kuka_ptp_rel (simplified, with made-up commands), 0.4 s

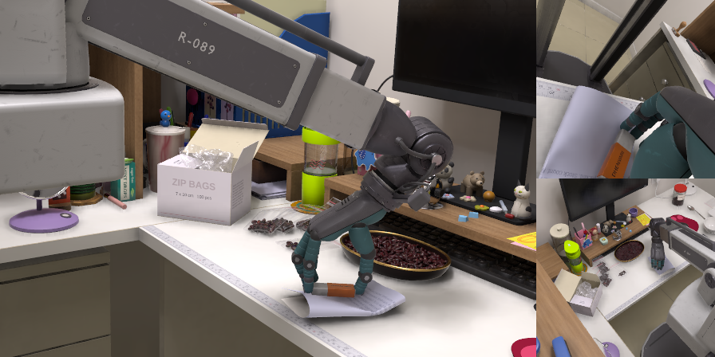R joints 15 67 82 12 -103 -162, 446 -83 776, -1 0 -100, -83 56 1, 57, tips 16 10 123, 21 82 123, 4 82 123, -13 73 120, -28 74 108. Torso joints 696. Camera -219 -872 1189, 55 80 -25, 83 -56 4

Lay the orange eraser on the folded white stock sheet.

PTP_REL {A1 -0.08, A2 -0.84, A3 4.0, A4 0.01, A5 0.84, A6 -0.10}
GRIP(42.0)
